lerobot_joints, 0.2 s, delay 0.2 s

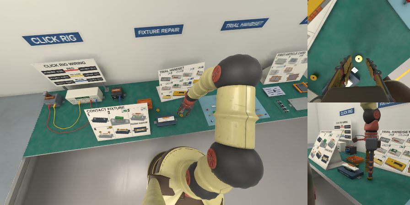R joints -2 14 41 104 1 21 28, 477 20 54, -1 1 -100, -45 -89 0, 48. Torso joints 265. Base. Camera 44 202 939, 49 7 -87, 15 -99 0
{"j1.pos": -2.2, "j2.pos": 13.8, "j3.pos": 41.4, "j4.pos": 104.2, "j5.pos": 1.1, "j6.pos": 20.8, "j7.pos": 28.1, "grip.pos": 37, "t1.pos": 264.8, "forward.pos": 0.0, "left.pos": 0.0, "turn_left.pos": 0.0}

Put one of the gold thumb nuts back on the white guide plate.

{"j1.pos": -2.3, "j2.pos": 14.3, "j3.pos": 41.6, "j4.pos": 104.0, "j5.pos": 0.6, "j6.pos": 20.4, "j7.pos": 28.1, "grip.pos": 37, "t1.pos": 264.8, "forward.pos": 0.1, "left.pos": 0.0, "turn_left.pos": 0.0}
